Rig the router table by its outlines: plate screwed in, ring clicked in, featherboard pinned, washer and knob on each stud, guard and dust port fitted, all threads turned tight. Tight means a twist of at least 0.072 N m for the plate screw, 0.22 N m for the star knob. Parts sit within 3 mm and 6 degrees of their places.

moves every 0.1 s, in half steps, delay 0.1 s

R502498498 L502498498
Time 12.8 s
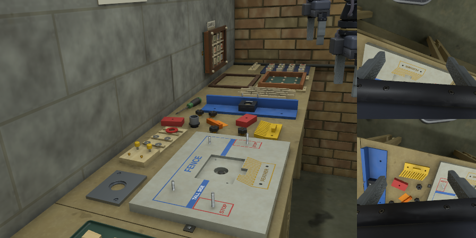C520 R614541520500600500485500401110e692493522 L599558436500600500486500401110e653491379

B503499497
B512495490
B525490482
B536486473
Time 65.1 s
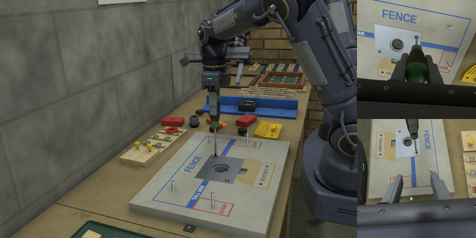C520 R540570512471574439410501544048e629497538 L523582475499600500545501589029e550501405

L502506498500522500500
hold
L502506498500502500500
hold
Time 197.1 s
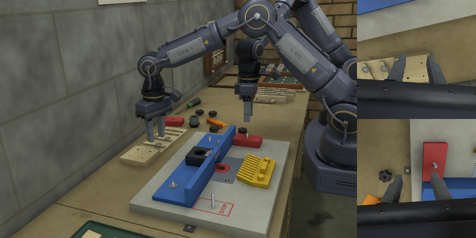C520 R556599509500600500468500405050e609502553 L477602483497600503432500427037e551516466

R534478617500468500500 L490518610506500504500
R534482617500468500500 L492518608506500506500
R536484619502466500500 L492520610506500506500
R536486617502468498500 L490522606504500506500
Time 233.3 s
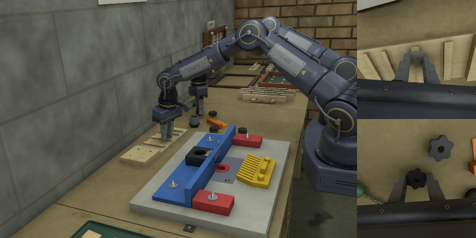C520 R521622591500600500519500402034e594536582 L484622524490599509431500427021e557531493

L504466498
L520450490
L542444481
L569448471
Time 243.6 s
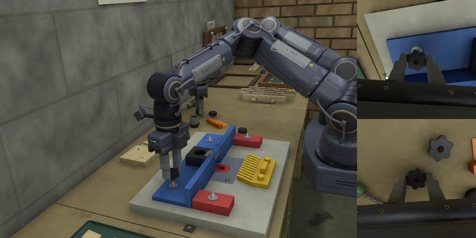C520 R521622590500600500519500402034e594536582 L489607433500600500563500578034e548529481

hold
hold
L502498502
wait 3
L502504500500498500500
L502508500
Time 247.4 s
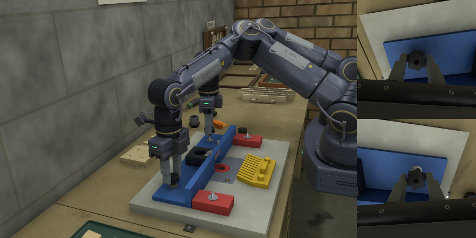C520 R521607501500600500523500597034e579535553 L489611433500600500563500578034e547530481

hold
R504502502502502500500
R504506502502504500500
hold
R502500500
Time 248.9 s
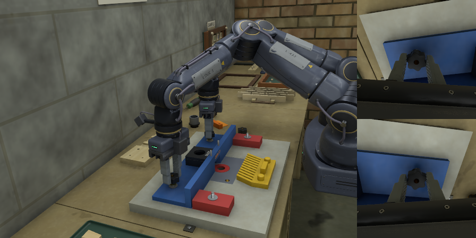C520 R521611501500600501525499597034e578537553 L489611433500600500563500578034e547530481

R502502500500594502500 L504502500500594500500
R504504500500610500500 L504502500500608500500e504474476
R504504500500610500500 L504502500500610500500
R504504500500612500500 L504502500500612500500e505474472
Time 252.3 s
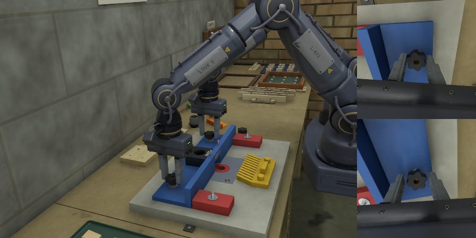C520 R521612501500600500416500554044e588517523 L489611433500600500417500556034e553508440

R504498502500492500500
R504498502500452500500
R504498500498408500500
R502496500500388500500e487512540
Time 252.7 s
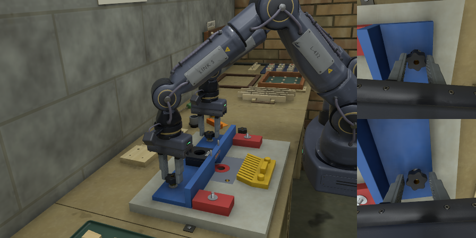C520 R521612501500600500409500541044e588517524 L489611433500600500417500556034e553508440

R502496502500384500500
R502498502500386500500
R502498502500386500500
R502498500500384500500
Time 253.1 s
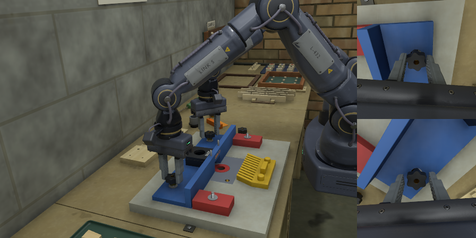C520 R521612501500600500409500458044e585520532 L489611433500600500417500556034e553508440

R502498500500386500500
R502498500500382500500
R502500502500384500500
R502500502500386500500
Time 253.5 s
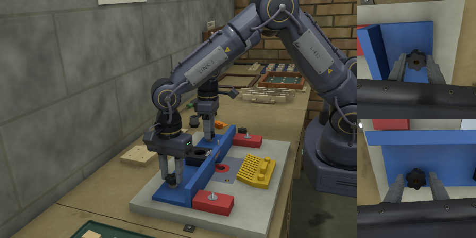C520 R521611501501600500474500403044e583522538 L489611433500600500417500556034e553508440

R504498502500384500500e489520530
R502498500498384500500
R502500500500388500500
R502500500500384502500
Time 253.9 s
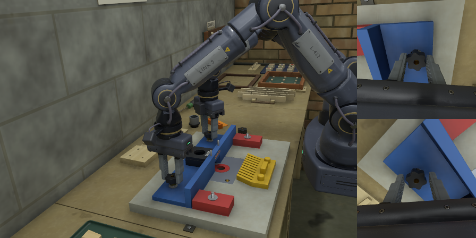C520 R521611501501600500557500418044e581526544 L489611433500600500417500556034e553508440

R502498502500384500500
R504498502500384500500
R502498500500384500500e492524522
R502500500500382500500
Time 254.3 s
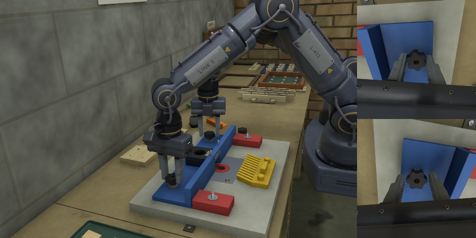C520 R521611501500600501600500490044e580530547 L489611433500600500417500556034e553508440

R502500500500384500500
R504498500500386500500
R502498500500384500500
R502498502498386500500e492526518
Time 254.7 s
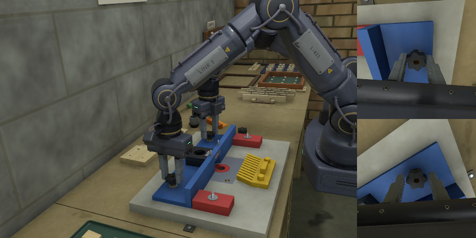C520 R521612501500600501571500571044e578534551 L489611433500600500417500556034e553508440

R502500502498394500476
R502500500500434502500
R502498500500474502500
hold
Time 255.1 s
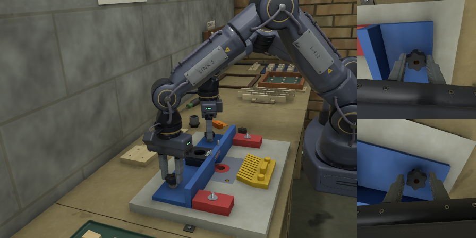C520 R521612501500600500507500600044e577538554 L489611433500600500417500556034e553508440

hold
hold
R502498500500510500500
R502498500500550500500
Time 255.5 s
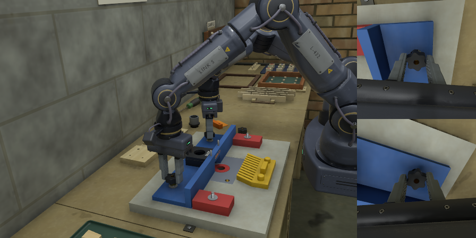C520 R521612501500600500505500600034e577538554 L489611433500600500417500556034e553508440

R502500500500592500500
R504500500500612500500e504486488
R504500500500614500500
R504500500500616500500
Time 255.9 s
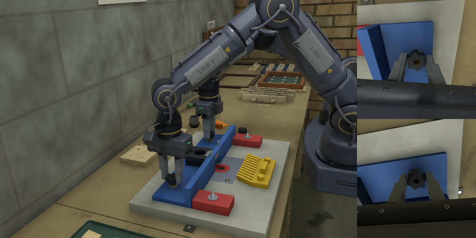C520 R521612501499600500559500581034e578535552 L489611433500600500417500556034e553508440

R502500500500618500500
R502500500500614500500
R502500500500616500500e504486486
R502500500498616500500
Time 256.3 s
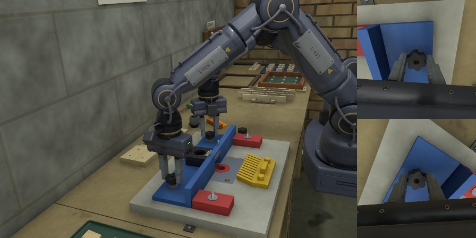C520 R521612501500600501600500506034e580531548 L489611433500600500417500556034e553508440

R502500500498614500500
R502500500500616500500
R502500500500618500500
R502500500500618500500
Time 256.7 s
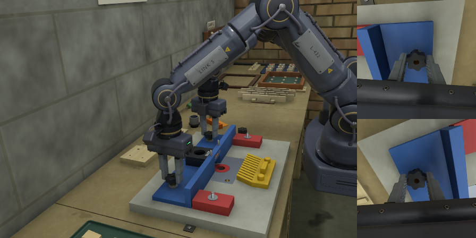C520 R521612501500600501569500428034e581527544 L489611433500600500417500556034e553508440

R502500500500616500500e506488480
R502500500500616500500
R502500500500616500500
R502500500500616500500
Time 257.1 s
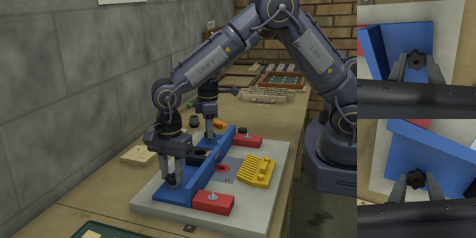C520 R521612501501600500488500401034e583523539 L489611433500600500417500556034e553508440

R502500500500616500500
R502500500500616500500
R502500500500618500500e508492476
R502500500500614500500
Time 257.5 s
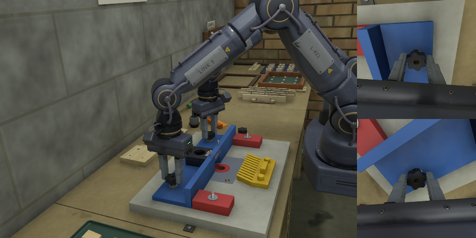C520 R521612501501600500415500447034e585520532 L489611433500600500417500556034e553508440

R502500500500614500500
R502500500500618500500
R502500500500606500500
R502500500500566500500
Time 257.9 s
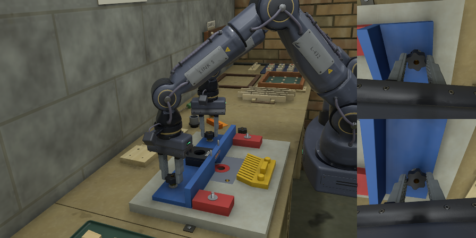C520 R521612501500600500405500531034e587518526 L489611433500600500417500556034e553508440

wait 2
R502500500500500500500
hold
R502500500500500500510
hold
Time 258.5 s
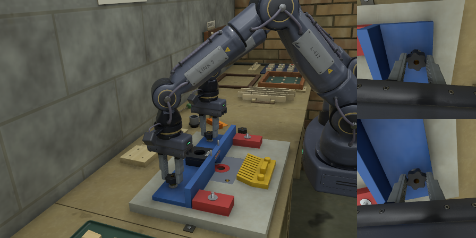C520 R521612501500600500418500557034e588517523 L489611433500600500417500556034e553508440

hold
hold
R504498502500492500500
R504498502500452500500
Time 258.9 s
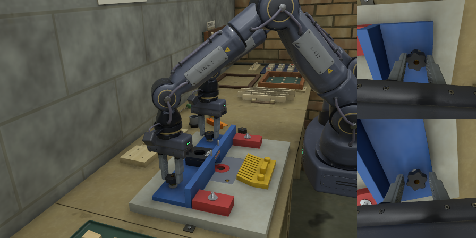C520 R521612501500600500418500557044e588518523 L489611433500600500417500556034e553508440

R502498502500408500500
R502498502500388502500e487510538
R502498502498384502500
R502498502500386500500
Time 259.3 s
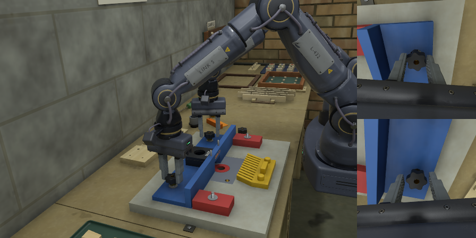C520 R521612501500600500400500503044e586518528 L489611433500600500417500556034e553508440

R502498502500384500500
R502500500500386500500
R502500500500384500500
R504498500500386500500
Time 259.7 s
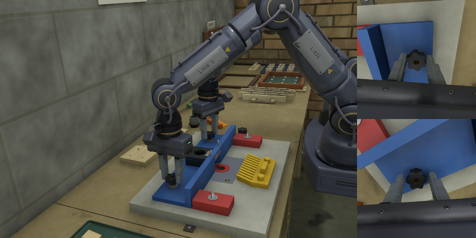C520 R521612501500600500434500425044e584521535 L489611433500600500417500556034e553508440

R504498502500386500500
R502500502500384500500e487520530
R502500502500386500500
R502498502500388500500
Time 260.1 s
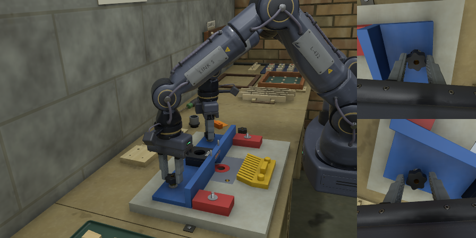C520 R521612501501600500515500401044e582524541 L489611433500600500417500556034e553508440

R502498500500386500500
R502498500500386500500
R502500500500388500500e492524524
R502500500500384500500
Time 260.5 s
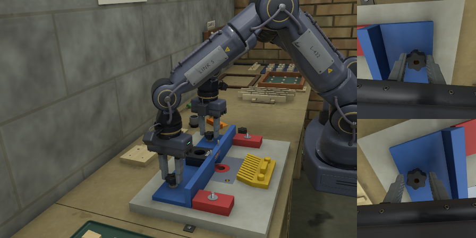C520 R521612501500600501585500447044e581528545 L489611433500600500417500556034e553508440

R502500502500386500500
R502498500498384502500
R502498500498384500500
R504498502500386500500
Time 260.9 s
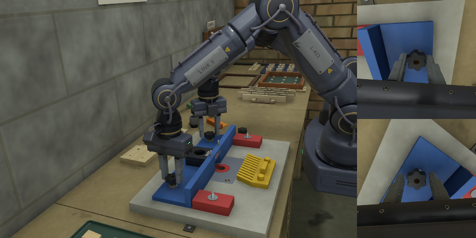C520 R521612501500600500595500532044e579533550 L489611433500600500417500556034e553508440

R504498500500384502500e492524516
R502498500500386502500
R502500502500394500476
R502500500500432500500
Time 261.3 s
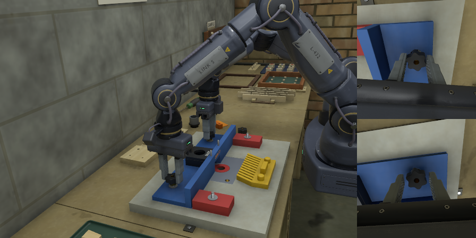C520 R521612501500600500537500593044e578537553 L489611433500600500417500556034e553508440

hold
hold
R502498502500500500500
hold
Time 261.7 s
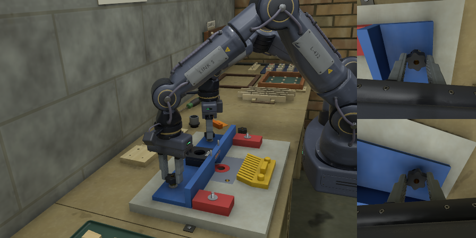C520 R521612501500600500508500600034e577538554 L489611433500600500417500556034e553508440

R502498500500508500500
R502498500500548500500
R502498500500592500500e502488490
R502498500500610500500
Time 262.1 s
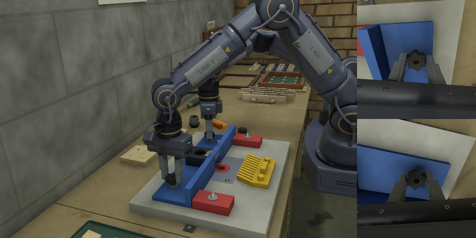C520 R521612501500600500524500597034e578537553 L489611433500600500417500556034e553508440

R502498500500616500500
R502498500500614500500
R502498500500616500500e504486486
R502498500500616500500
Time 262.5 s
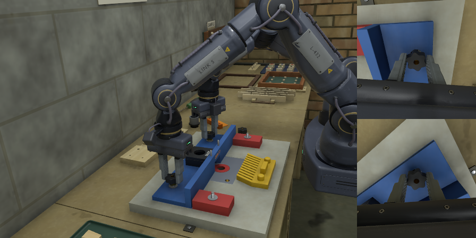C520 R521612501500600500589500546034e579533550 L489611433500600500417500556034e553508440

R502498500500614500500
R502498500500614500500
R502498500500618500500
R502498500500614500500e506486482
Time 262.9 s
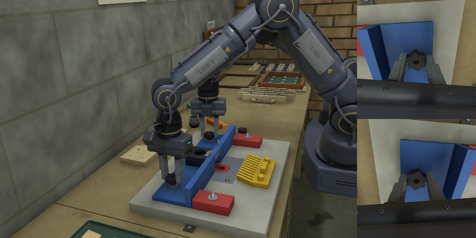C520 R521612501500600500592500462034e580529546 L489611433500600500417500556034e553508440

R502498500500614500500
R502498500500618500500
R502498500500616500500
R502498500500614500500
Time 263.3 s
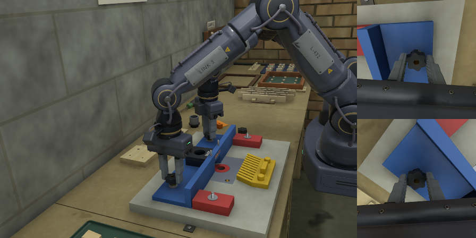C520 R521612501500600500530500405034e582525542 L489611433500600500417500556034e553508440

R502498500500614500500
R502498500500614500500e506490480
R502498500500614500500
R502498500500616500500
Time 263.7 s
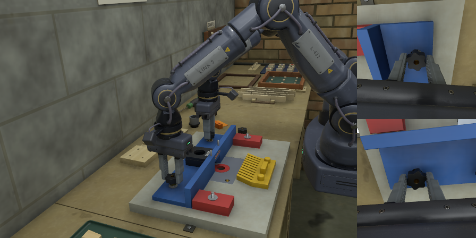C520 R521612501500600500446500416034e584522536 L489611433500600500417500556034e553508440

R502498500500614500500
R502498500500616500500
R502500500500616500500
R502500500500614500500
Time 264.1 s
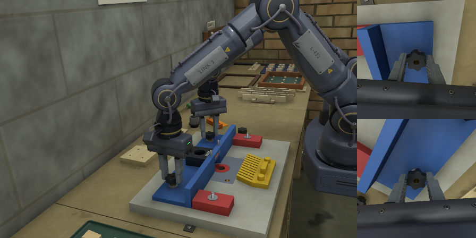C520 R521612501500600500401500487034e586519529 L489611433500600500417500556034e553508440

R502500500500608500500
R502498500500566500500e502498488
hold
hold
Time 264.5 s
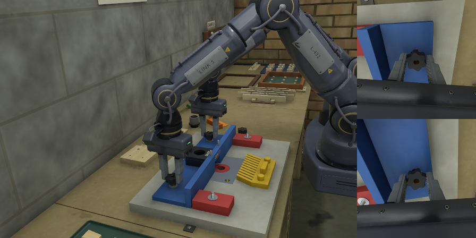C520 R521612501500600500417500556034e588518524 L489611433500600500417500556034e553508440

hold
R502498500500500500510
hold
R502498500500498500500
hold
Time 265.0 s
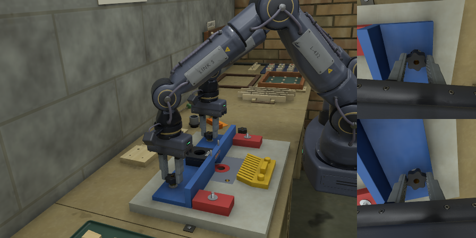C520 R521612501500600500418500558035e587517524 L489611433500600500417500556034e553508440

R504500502
hold
R504500502500474500500
R502500502500428500500
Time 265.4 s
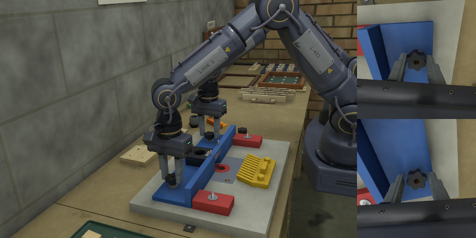C520 R521612501500600500416500555044e587518524 L489611433500600500417500556034e553508440

R502498500500394500500
R502498500500386500500
R502498502500384500500
R504500502498384500500
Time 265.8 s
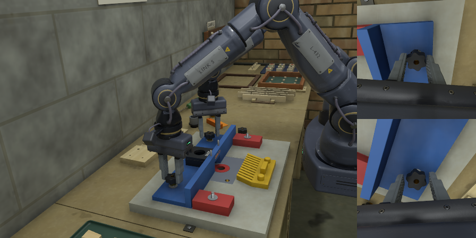C520 R521612501500600500402500482044e586519529 L489611433500600500417500556034e553508440

R504500502498384500500
R502498502500384500500e487518532
R502498500500384500500
R502498500500386500500
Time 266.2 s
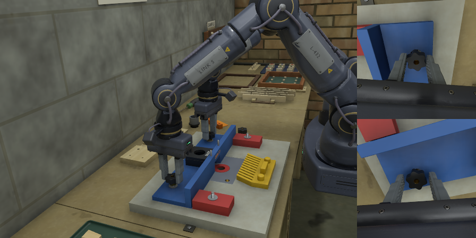C520 R521612501501600500452500412044e584522536 L489611433500600500417500556034e553508440

R502498500500386502500
R502498502500384502500
R502500502500384500500
R502500500500384500500e488526526
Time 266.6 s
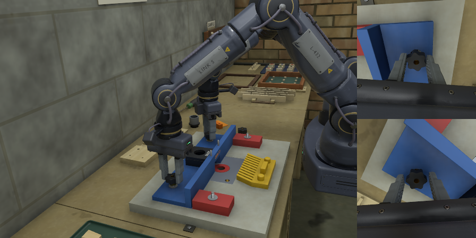C520 R521612501500600500536500407044e582525541 L489611433500600500417500556034e553508440

R502500500500384500500
R504498502500382500500
R502498500500386500500
R502500500500386500500
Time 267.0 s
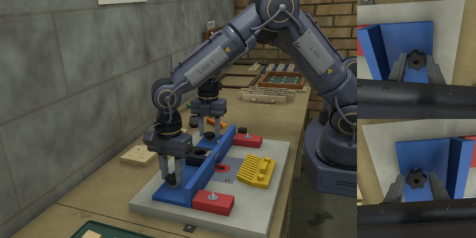C520 R521612501500600500595500468044e580529547 L489611433500600500417500556034e553508440

R502498500500386500500
R502498502500386500500e494522522
R502498500500382502500
R502500502500382500500
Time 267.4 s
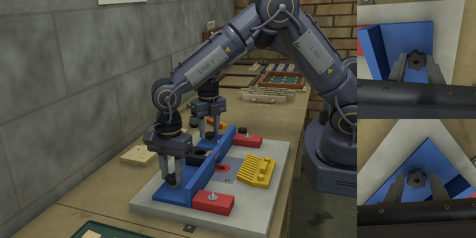C520 R521612501500600500586500552044e579533550 L489611433500600500417500556034e553508440

R502498500500386500500
R502500502500386500500e494524516
R504500500500412500476
R504498500500458500500
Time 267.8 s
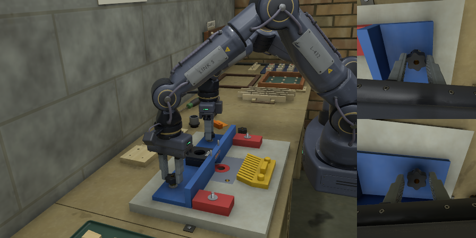C520 R521612501500600500519500598044e577538553 L489611433500600500417500556034e553508440

R502498500
hold
hold
hold
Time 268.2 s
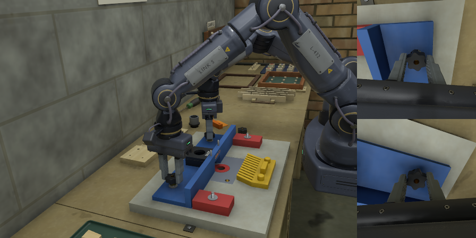C520 R521612501500600501508499600034e577539554 L489611433500600500417500556034e553508440

R502500500498526500500
R502500500498572500500
R502500500500606500500e506486492
R502500500500614500500
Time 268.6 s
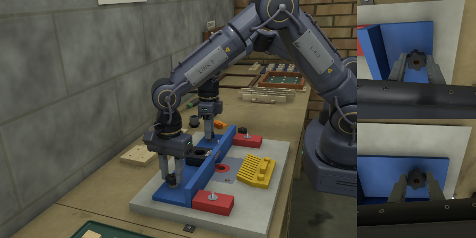C520 R521612501500600501542499591034e578537553 L489611433500600500417500556034e553508440

R502500500500614502500
R502500500500616502500
R502500500500616500500
R502500500500614500500e504486486
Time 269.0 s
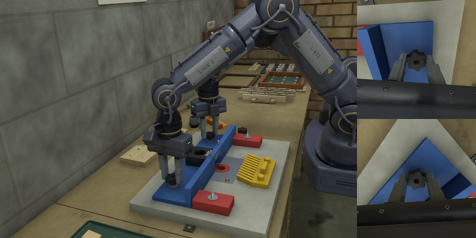C520 R521612501500600501597500526034e579533550 L489611433500600500417500556034e553508440

R502500500500614500500
R502500500500616500500
R502500500500614500500
R502500500500614500500
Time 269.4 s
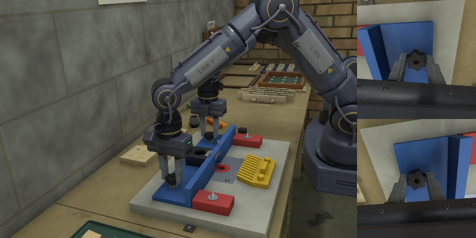C520 R521612501500600500582500443034e580529546 L489611433500600500417500556034e553508440

R502500500500614500500e506488482
R502500500500614500500
R502500500500616500500
R502500500500616500500
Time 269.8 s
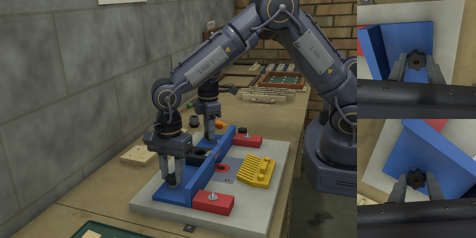C520 R521612501500600500510500401034e582525542 L489611433500600500417500556034e553508440

R502500500500614500500
R502500500500616500500
R502500500500614500500e504492478
R502500500500614500500
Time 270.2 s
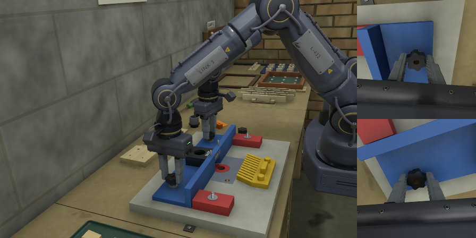C520 R521612501500600500430500428034e584521535 L489611433500600500417500556034e553508440

R502500500500614500500
R502500500500616500500
R502500500500616500500
R502500500500614500500
